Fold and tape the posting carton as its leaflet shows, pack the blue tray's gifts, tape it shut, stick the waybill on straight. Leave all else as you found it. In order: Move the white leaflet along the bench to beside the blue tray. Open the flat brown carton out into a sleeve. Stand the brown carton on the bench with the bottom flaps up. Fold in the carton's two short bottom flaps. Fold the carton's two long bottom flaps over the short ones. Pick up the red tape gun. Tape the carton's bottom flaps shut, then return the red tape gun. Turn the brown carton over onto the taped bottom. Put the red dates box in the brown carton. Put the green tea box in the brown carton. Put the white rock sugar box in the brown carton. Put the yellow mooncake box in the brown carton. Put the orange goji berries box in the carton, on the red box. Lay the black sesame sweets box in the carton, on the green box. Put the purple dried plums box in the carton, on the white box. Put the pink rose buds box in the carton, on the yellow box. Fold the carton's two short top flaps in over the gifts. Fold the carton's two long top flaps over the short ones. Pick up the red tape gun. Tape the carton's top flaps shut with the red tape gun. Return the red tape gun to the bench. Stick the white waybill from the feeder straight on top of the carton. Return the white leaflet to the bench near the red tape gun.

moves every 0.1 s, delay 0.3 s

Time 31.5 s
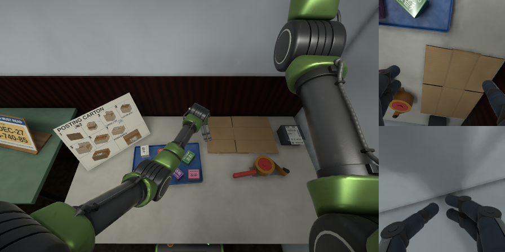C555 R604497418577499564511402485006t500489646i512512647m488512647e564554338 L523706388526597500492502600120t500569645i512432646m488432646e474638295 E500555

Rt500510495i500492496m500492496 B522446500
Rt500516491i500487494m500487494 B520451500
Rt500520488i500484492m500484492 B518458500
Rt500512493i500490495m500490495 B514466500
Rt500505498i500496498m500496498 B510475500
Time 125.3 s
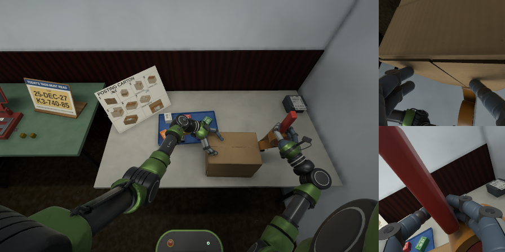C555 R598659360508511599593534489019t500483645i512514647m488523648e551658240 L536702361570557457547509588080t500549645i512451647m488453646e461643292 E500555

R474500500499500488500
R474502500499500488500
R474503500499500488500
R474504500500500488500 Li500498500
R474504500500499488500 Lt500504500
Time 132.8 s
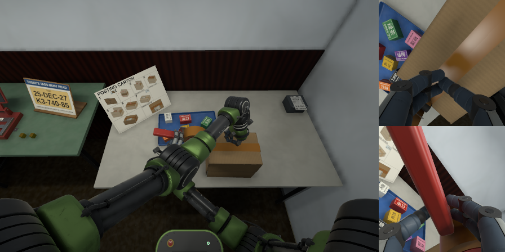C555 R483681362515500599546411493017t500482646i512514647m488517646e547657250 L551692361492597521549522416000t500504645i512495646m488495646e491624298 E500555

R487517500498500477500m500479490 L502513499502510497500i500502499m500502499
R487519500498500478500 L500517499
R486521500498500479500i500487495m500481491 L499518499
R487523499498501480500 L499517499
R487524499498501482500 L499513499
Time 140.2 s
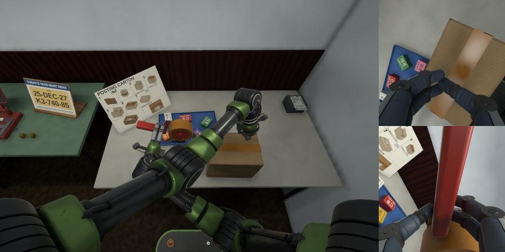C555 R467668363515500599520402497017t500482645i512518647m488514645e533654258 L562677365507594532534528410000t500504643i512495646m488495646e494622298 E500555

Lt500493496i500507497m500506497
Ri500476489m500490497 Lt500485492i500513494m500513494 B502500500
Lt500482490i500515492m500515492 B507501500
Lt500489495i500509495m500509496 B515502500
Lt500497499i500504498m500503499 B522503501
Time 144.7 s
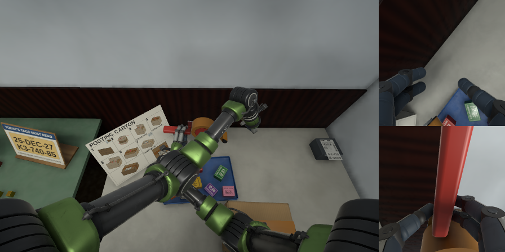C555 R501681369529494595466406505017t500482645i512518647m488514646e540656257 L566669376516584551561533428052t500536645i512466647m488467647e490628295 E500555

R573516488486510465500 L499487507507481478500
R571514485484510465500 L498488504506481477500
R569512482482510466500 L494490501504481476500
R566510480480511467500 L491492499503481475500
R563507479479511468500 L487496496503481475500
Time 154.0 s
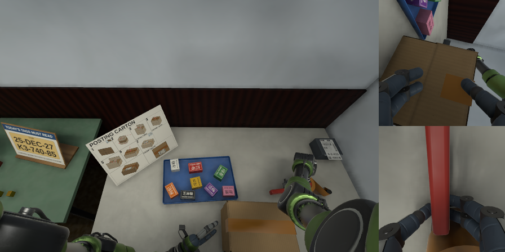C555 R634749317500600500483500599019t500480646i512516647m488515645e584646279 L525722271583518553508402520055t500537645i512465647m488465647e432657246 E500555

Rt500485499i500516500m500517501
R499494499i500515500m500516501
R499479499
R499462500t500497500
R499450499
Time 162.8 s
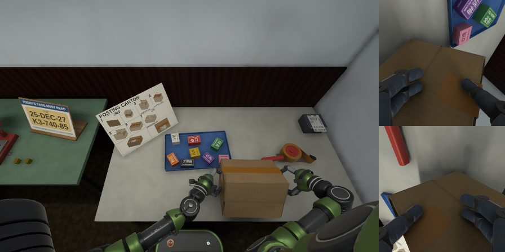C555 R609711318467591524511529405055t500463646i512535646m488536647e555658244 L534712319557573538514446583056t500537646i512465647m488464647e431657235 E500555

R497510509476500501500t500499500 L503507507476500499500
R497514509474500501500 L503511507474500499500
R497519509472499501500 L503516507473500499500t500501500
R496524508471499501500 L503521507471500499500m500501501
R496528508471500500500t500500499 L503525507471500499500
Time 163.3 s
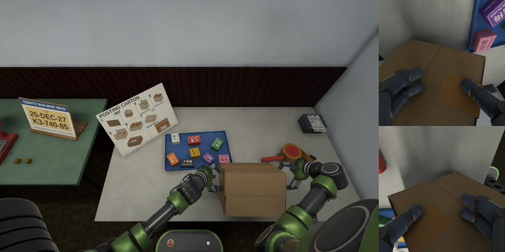C555 R609714322466593488511491401056t500462646i512535646m488535647e566657254 L534715322557581508513481597056t500537645i512465647m488464646e440658240 E500555

R496530506471500500500 L503526506472500499500
R496529505475500500500 L503525505475500499500
R495525503480500500500 L502523503480500500500
R495519501487500500500 L502517501487500500500t500500501
R495510499493500500500 L502509500
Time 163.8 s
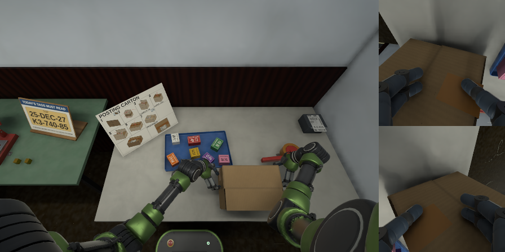C555 R609726324466579449512450414055t500463645i512535646m488536647e578650272 L534727324558577473513524596056t500537645i512465647m488465647e451657253 E500555

R499504497 L498504498
R508501496501501500500t500499501 L489502497
R514501496507501500500 L484501497505499500500
R514498497516500500500 L485499497513499500500
R508498496525499500500t500501500m500501500 L490499496521499500500t500499500
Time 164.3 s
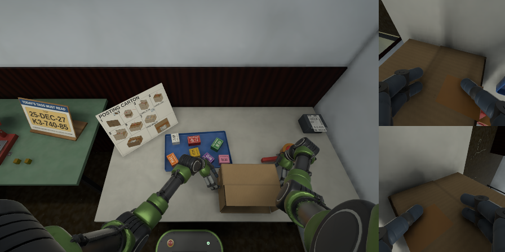C555 R610731324466573440512440421055t500463645i512535646m488536647e583646280 L533731324558574465513535593056t500537646i512465647m488465647e454656258 E500555

R503497494531499500500m500501500 L495499495526499500500t500499499m500499499
R500497493533499500500 L497499495528499500500
R499497494531499500500 L498499495526499500500m500499500
R499499495527500500500 L499499496523499499500
R500500497522500500500 L500500497519500499500
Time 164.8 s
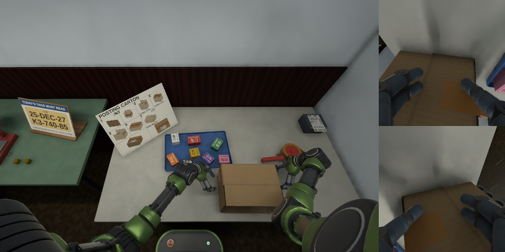C555 R614731324466587465513468406055t500463646i512535646m488535647e578651269 L529732323558580485511510599055t500537646i512465647m488465647e448658249 E500555

R500500497518500500500 L501499498516500499500
R500499497516500500500 L500500498514500500500
R499499496515500500500 L499500497513500500500
R498499496514500500500 L499500496512500500500
R499499497514499500500 L499499497512500500500
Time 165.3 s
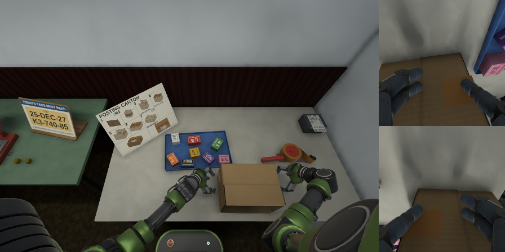C555 R614731323467594500513504401055t500463645i512535646m488536647e570656256 L529732323558581512511478597055t500536645i512465647m488464647e441658241 E500555

R499500497514499500500 L499499498512499500500
R499500497514499500500 L499499498512499499500
R499500497516500500500 L499499498514500499500
R499500496519500500500 L499500497517500500500
R499501495525500500500 L500500497522499500500
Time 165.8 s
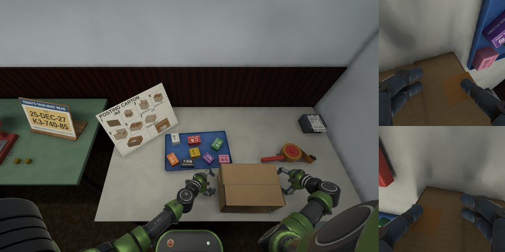C555 R614731323466592522514528405055t500463645i512535646m488536647e566657251 L529732323557577528510459591055t500536645i512465647m488464647e439658239 E500555

R499501494530499500500 L500500496526499499500
R500501494534499500500 L501499496529500499500
R500501495535499500500 L501500495530500499500
R500501496527500500500 L502499496522500500500
L501499497512500500500
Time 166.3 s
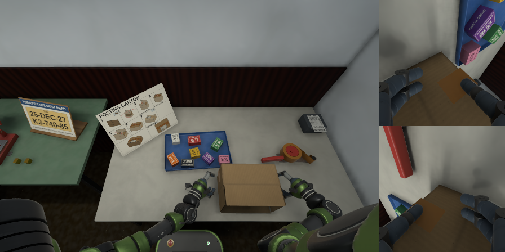C555 R614731322466579551515558420055t500463645i512535646m488536647e565657249 L529732323557565550509435575055t500536645i512465647m488464647e438658239 E500555

R500499499
hold
hold
hold
hold
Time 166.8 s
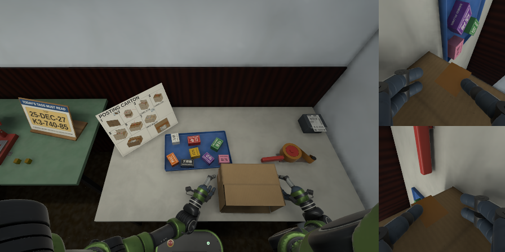C555 R614731322466561572515579441055t500463645i512535646m488536647e573656250 L529732322557551564509418557055t500536645i512465647m488464647e442658243 E500555

R500499500
L499500500
R500499500
hold
hold
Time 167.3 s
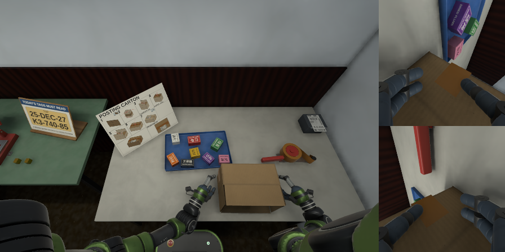C555 R614731322466561571515579440055t500463645i512535646m488536647e573656250 L529732322557551564509418557055t500536645i512465647m488464647e443658243 E500555

R492499498 L506499498
R486499496 L513499497500501500500
R484499496 L516499497
R486499497 L513499498
L507499499
hold
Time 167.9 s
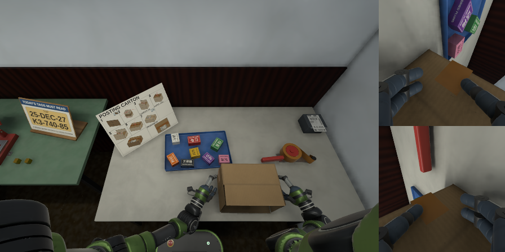C555 R611731321465561571515579440055t500463645i512535646m488536647e571656249 L532732322557551564510418557055t500536645i512465647m488464647e444658244 E500555

R497500499
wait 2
R496500499
R496498499499500500500 L502497500499500499500
R495487500491500500500 L502486501491500500500
R496476500481499500500t500499500 L502475501482500500500
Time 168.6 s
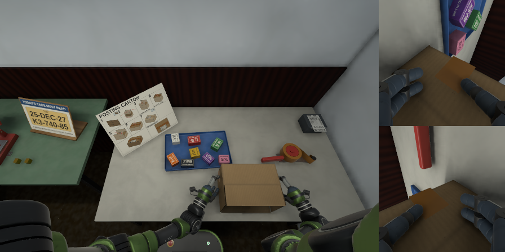C555 R610731321466561572515579440055t500464645i512535646m488536647e568657248 L534732321557552564511419557055t500536645i512465647m488464646e446658245 E500555

R495475500476500501500m500499500 L501474500476500499500m500501500
R495482499475500501500 L501481498475500498500
R496490499476500500500 L502488498476500499500t500502501
R498494500477500500500m500498500 L503491498477500499500m500502500
R498497499479500501500 L503493499479500499500
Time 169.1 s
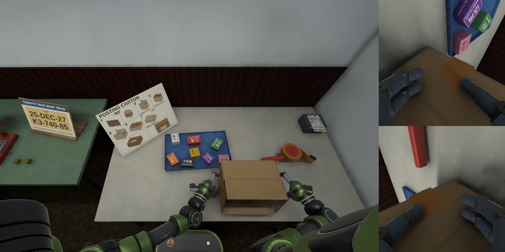C555 R609724321466577554515561422055t500464645i512535646m488537647e558658246 L534726322556567549511436576055t500536645i512465647m488463647e438658240 E500555

R497498499481500501500 L503494499481500498500m500502500
R497498499481500501500t500499500 L503495499482500498500t500502500m500502500
R496498499481500500500 L502496499481500499500
R496499498480500500500m500498500 L502497499480500499500
R496502498478500500500 L502500498477500499500m500503500
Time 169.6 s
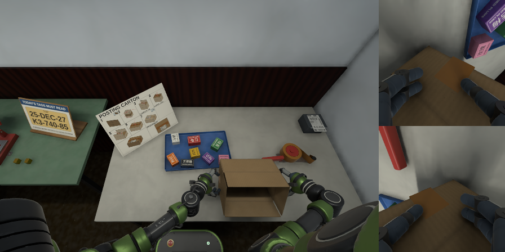C555 R609723320466590526515533407055t500463645i512535646m488536647e558658246 L534724320556579525510463592056t500537646i512465647m488464646e438658238 E500555

R496505499475500501500t500499501 L503502498475500499500
R496508499472500501500 L503505498472500499500
R496512499470500501500 L503509499471500499500t500499500
R496516499469500501500 L503513499470500499500
R496519499469500501500 L503516500470500499500
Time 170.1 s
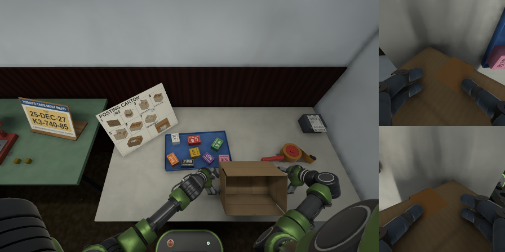C555 R609724320466594493515498401055t500463646i512535646m488535647e565657252 L534726319556582496510498599057t500538646i512465647m488464646e444658243 E500555

R496522499470500501500 L502519500470500499500
R495523499472500500500 L502520500472500499500t500498500
R495523500476500500500t500500499 L502520500476500499500
R495519499481500500500 L502517500482500499500
R495511499 Lm500503501
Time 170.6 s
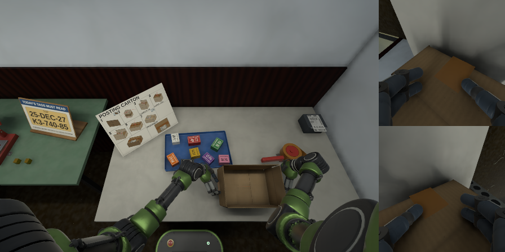C555 R609733318466581452515455412055t500463646i512535646m488535647e576652268 L534734318557572460510543590056t500538646i512465647m488464646e454656258 E500555

R497504498 L500503499496500500500t500498500
R502501497 L495500498
R508500497500500500500 L490500498500499500500m500504500
R513499498 L485500498t500501500m500502500
R514498500500500500500m500501500 L485499499t500501500m500499499
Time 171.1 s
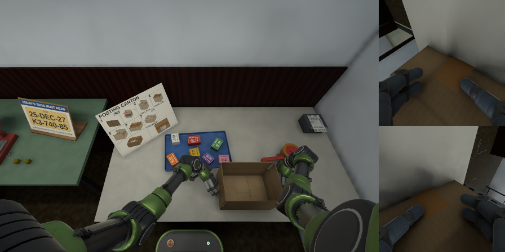C555 R609738318466572439515440421055t500464645i512535646m488536647e583647278 L534738317557564448511557582054t500536646i512465647m488465647e459654266 E500555

R509499500m500501500 L490499500m500498499
hold
hold
Lm500499500
hold
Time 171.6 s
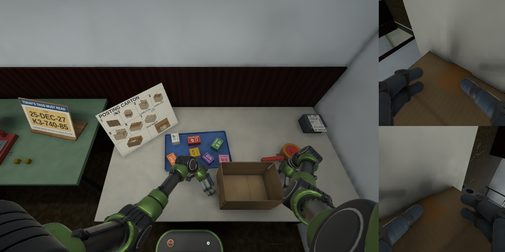C555 R614738318466572439515440421055t500463645i512535646m488535647e587644281 L529738317558564449510557582054t500536645i512465647m488465646e456655264 E500555

R500496501501498500500t500494500i500506500m500506500 L498498502501500500500
R505490510504491501500t500488500i500513500m500513500 L494494511503499500500
R510482519508483502500 L490488521506499500500
R514476529512474503500 L486483529509499500500
R514474534514469503500 L484479533511499500500
R512475537515466502500 L484477534512499500500
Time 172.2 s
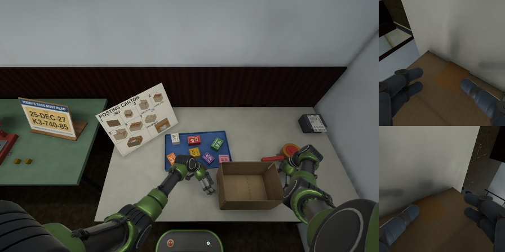C555 R615736320469573439520443421070t500456645i512543647m488543647e587644282 L528737320558565450509555583055t500536645i512465647m488465646e456655264 E500555

R508479537515465501500 L486477532511500500500
R503484536515464500500 L489477530510500500500
R499488536515464499500 L492477528510501500500
R494492535515464498500 L494476527509501500500
R491495534514464497500 L496477525509502500500
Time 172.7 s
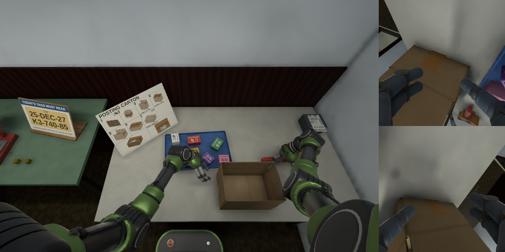C555 R622726338498586449564462433079t500452645i512548646m488548647e587640288 L521727336558573463509540591055t500536645i512465647m488465646e454655264 E500555

R487498534513465496500 L498477523508502500500
R484501534513465495500 L501478521507503500500
R481503532513464494500 L503477521507503500500
R479505530513464493500 L505477520506503500500
R477506529512464492500 L507478518506503500500
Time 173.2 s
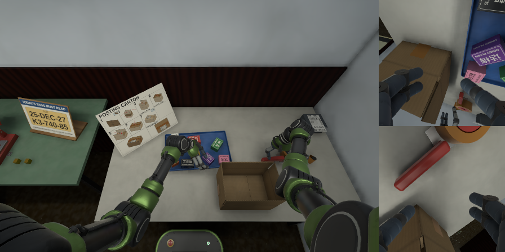C555 R619725354524594476590469470079t500452645i512548646m488548647e581641290 L520717348557577471511527596055t500536645i512465647m488465646e454654268 E500555

R475506527512464491500 L508479518505504500500
R473506526511464491500 L509479517505504500500
R471505524511464490500 L510479517505504500500
R470505523510464490500 L511479516505503500500
R469504521510465489500 L511479516505503499500
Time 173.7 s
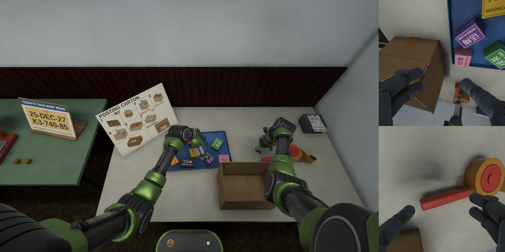C555 R609728369539591512590459516079t500451645i512548646m488548647e572645287 L524708357555580475517519597055t500536645i512465647m488465646e457652274 E500555

R469503520510465488500 L510480515504503500500
R468501518510465488500 L510480515504503500500
R467500516509464488500 L510481515504502500500
R466498514509464487500 L509481515504502500500
R465497513508464487500 L508481515504501500500
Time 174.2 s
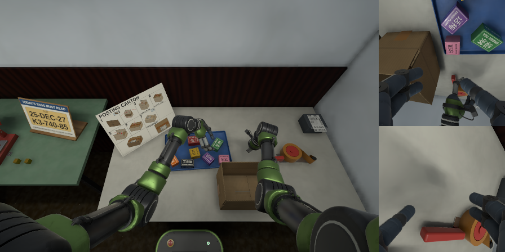C555 R596730380538580547562440551079t500451645i512548646m488548647e565649282 L529699364554581478521512597055t500536645i512465647m488465646e460649280 E500555

R464496512508465487500 L508481516504501500500
R463495510507465487500 L507482515504501500500
R462495508507465486500 L506481515504501500500
R462494507507464486500 L504482515504500500500
R461494505506464485500 L504482515504500500500
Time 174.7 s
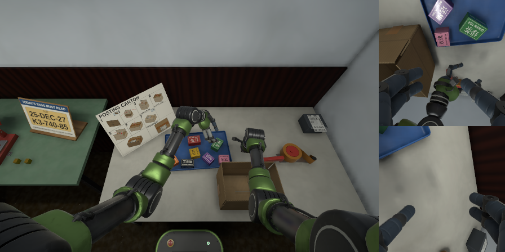C555 R581729386521568571519426565079t500451645i512548646m488548647e561651277 L533692371554582481523507597055t500536645i512465647m488465646e463646285 E500555

R462493503505465485500 L503483514504499499500
R461494501505465485500 L502483514503499499500
R461494499504465485500 L501484513503499499500
R461494498504465484500 L501484513503499499500
R462495496503465483500 L501484512504498499500
